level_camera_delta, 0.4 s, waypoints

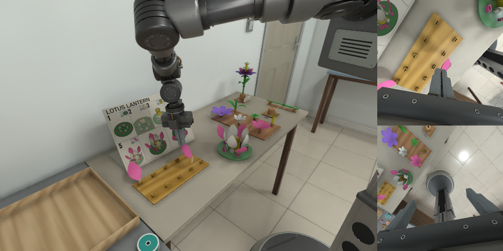R 594 9 928, 0 100 0, 99 0 16, 110. L -26 471 715, 16 99 -6, 93 -17 -33, 1. Base. Camera 623, 0 49 87, 100 0 0

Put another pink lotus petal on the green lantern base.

R500500500 L591499567501448499499 B500500500
